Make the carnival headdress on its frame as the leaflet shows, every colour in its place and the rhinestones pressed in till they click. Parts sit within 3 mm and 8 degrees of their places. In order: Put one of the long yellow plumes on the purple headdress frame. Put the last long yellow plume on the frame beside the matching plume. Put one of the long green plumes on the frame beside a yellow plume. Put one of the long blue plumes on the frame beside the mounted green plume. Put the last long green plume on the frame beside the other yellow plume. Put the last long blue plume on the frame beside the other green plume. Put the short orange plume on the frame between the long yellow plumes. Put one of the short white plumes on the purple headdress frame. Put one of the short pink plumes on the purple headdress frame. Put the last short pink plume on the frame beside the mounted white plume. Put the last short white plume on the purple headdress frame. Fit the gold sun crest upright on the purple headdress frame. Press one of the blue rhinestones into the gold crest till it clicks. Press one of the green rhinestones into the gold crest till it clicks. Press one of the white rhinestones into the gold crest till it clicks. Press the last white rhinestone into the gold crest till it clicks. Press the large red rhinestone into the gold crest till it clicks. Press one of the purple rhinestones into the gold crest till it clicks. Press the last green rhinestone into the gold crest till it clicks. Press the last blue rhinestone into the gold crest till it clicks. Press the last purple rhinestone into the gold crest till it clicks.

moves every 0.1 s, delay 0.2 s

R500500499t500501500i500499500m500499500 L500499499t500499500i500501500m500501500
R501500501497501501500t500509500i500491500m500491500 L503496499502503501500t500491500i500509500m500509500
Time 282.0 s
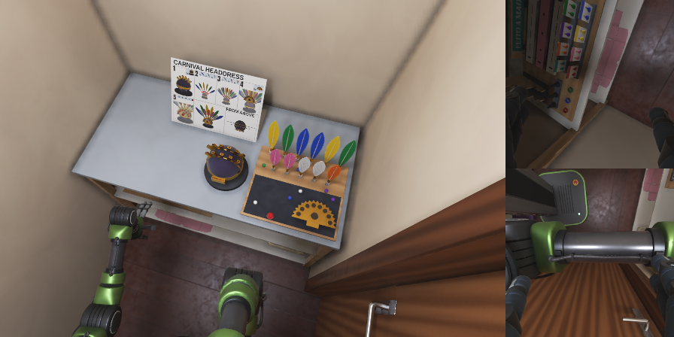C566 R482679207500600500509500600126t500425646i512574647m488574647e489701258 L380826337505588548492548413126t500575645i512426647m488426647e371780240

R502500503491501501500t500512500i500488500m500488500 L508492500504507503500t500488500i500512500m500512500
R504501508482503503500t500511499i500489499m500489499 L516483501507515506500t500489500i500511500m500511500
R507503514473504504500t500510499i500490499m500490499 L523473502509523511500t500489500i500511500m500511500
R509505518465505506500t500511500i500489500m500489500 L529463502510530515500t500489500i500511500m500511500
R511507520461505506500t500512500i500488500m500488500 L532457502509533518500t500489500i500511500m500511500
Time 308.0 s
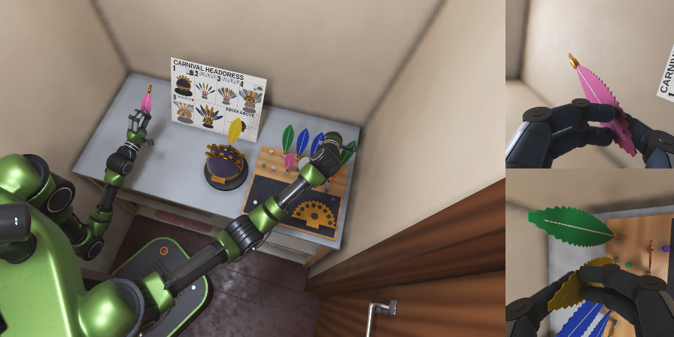C566 R575753386534587535484542411000t500481646i512497634m488497634e488741301 L390740424532429563532570563000t500522646i512513623m488514621e332802307

R499493499t500501499i500492494m500492494
R499489499t500502498i500492493m500492493
R499483499t500505497i500493493m500493493
R499479499t500508496i500493493m500493493
R499477498t500512496i500493493m500493493
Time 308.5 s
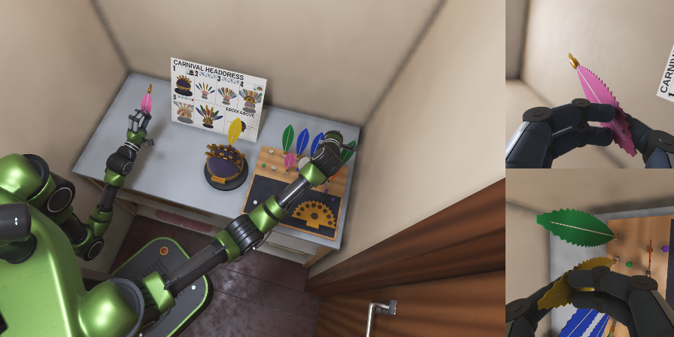C566 R575750386534587535484542411000t500477646i512488626m488488626e489739302 L390740424532429563532570563000t500522646i512513623m488514621e332802307

R497475497t500513496i500493493m500493493
R486471493498499500500
R472467491495498501500
R453460495494498502500
R439456502494499502500
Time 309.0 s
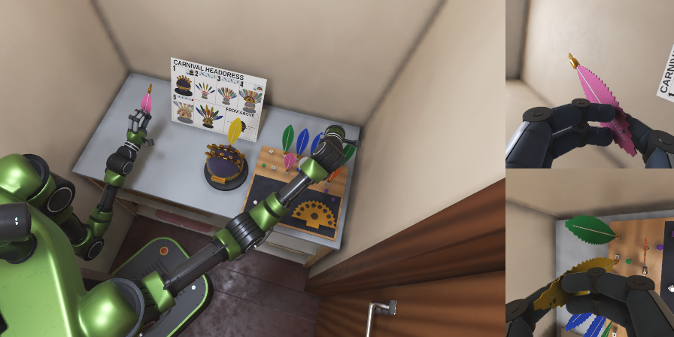C566 R571739384533588533485540409000t500477645i512485621m488485621e489737303 L390740424532429563532570563000t500522646i512513623m488514621e332802307

R431456509495499501500
R428458514
R427462517498500500500
R426465519
R425468519500501499500i500496498
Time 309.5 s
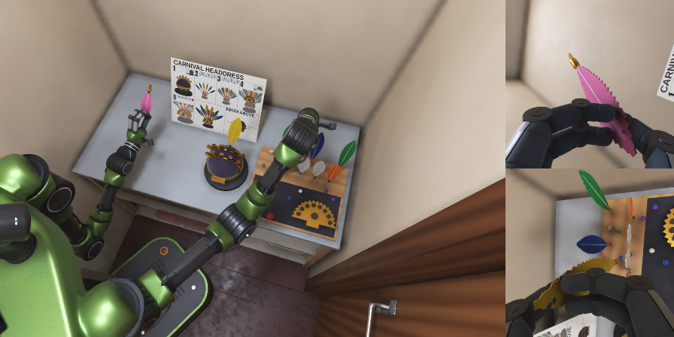C566 R546722387532590528486534407000t500477645i512485621m488485621e482738310 L390740424532429563532570563000t500522646i512513623m488514621e331802307

R425470518501501498500
R423474517501501497500t500511497
R422477515501501497500
R422481512502501496500
R424485508502501496500
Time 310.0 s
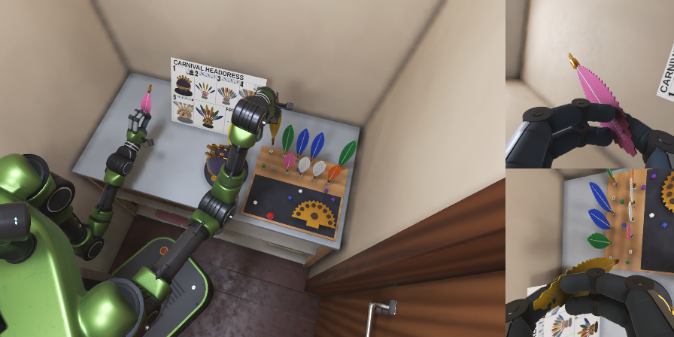C566 R509708397536589528486535408000t500477646i512484621m488484620e463738325 L390740424532429563532570563000t500522646i512513623m488514621e332802307

R424489504502500495500
R423493501501500495500
R423499495500500494500
R426504491500500494500
R438507487500500494500
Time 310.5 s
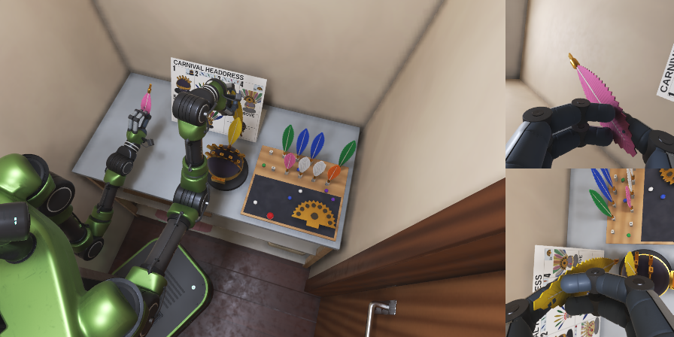C566 R475704399543585531488539409000t500476646i512484621m488484620e440742333 L390740424532429563532570563000t500522646i512513623m488514621e332802307

R453510486500500496500
R473513488
R489514492
R498510496
hold
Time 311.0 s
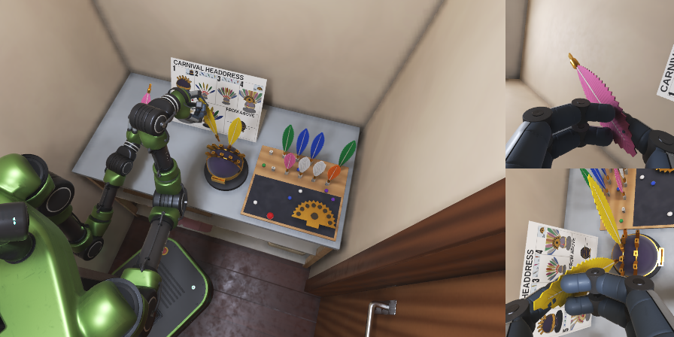C566 R456708395547582531490540409000t500476646i512484621m488484620e425750332 L390740424532429563532570563000t500522646i512513623m488514621e332802307

R500501498
hold
hold
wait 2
R501499498500500499500
R501499498
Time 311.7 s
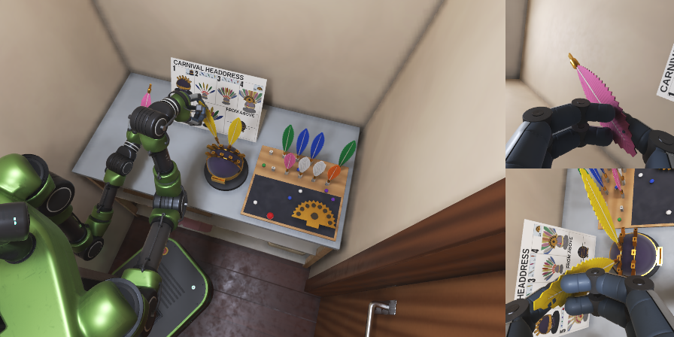C566 R456710395547583531490539409000t500476646i512484621m488484620e425752332 L390740424532429563532570563000t500522646i512513623m488514621e332802307

hold
hold
R501505497
R501510496501499499500
R502513496
